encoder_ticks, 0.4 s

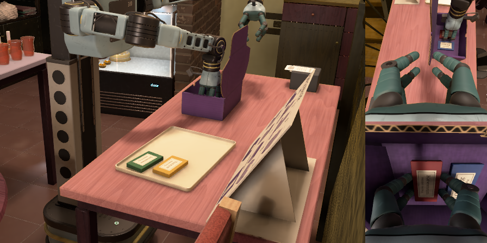R joints 91 18 -106 86 92 -75 -23, 480 -34 799, 0 0 -100, -1 100 0, 51, tips 19 -33 131, 19 34 131, -19 33 131, -19 -34 131. L joints 105 54 -96 81 129 -71 29, 564 187 1018, 14 -64 -76, -99 -11 -9, 25, tips 19 21 131, 19 -21 131, -19 -21 131, -19 21 131. Torso joints 611. Base. Camera 923 -1469 1366, -33 86 -39, 93 37 3
3089,2254,846,3028,3100,1194,1789,51,19,-33,131,19,34,131,-19,33,131,-19,-34,131,3242,2657,956,2969,3521,1234,2376,25,19,21,131,19,-21,131,-19,-21,131,-19,21,131,611,0,0,2048

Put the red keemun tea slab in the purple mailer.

3088,2254,846,3029,3099,1195,1791,59,19,-38,131,19,37,131,-19,38,131,-19,-38,131,3242,2657,956,2969,3521,1234,2376,26,19,21,131,19,-21,131,-19,-21,131,-19,21,131,611,0,0,2048
